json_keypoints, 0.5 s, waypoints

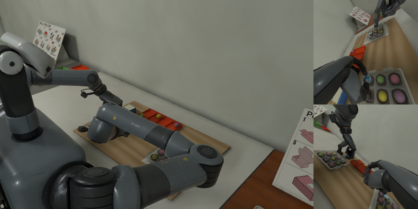R 412 142 112, 29 20 -94, 88 33 34, 0, tips 35 77 94, 30 110 120, 6 40 64, -13 38 59. L 514 345 61, -1 1 -100, -59 81 2, 9, tips 17 -28 107, 25 -63 109, 6 -44 69, -13 -42 61. Camera -87 -590 750, 60 63 -49, 72 -69 -1
{"right": {"points": [377.0, 117.6, 224.1, 402.9, 138.4, 108.4, 420.4, 145.1, 115.2], "thumb": [35.4, 77.4, 94.4], "index": [29.5, 110.2, 120.3], "middle": [5.6, 39.8, 64.4], "ring": [-13.1, 38.0, 59.1]}, "left": {"points": [514.9, 343.8, 181.5, 505.1, 357.2, 61.7, 522.2, 333.8, 61.2], "thumb": [17.2, -27.8, 107.3], "index": [25.4, -62.7, 109.0], "middle": [5.6, -43.9, 69.1], "ring": [-13.3, -41.5, 61.4]}}

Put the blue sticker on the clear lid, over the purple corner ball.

{"right": {"points": [355.8, 190.6, 196.8, 386.2, 216.2, 83.1, 402.7, 224.2, 91.1], "thumb": [34.9, 76.8, 94.4], "index": [29.7, 110.8, 119.8], "middle": [5.6, 39.9, 64.3], "ring": [-12.9, 38.1, 59.0]}, "left": {"points": [515.0, 343.7, 181.5, 505.9, 356.2, 61.8, 521.8, 334.5, 61.3], "thumb": [17.3, -28.8, 106.4], "index": [25.4, -60.6, 108.0], "middle": [5.6, -43.9, 68.6], "ring": [-13.4, -41.5, 61.5]}}
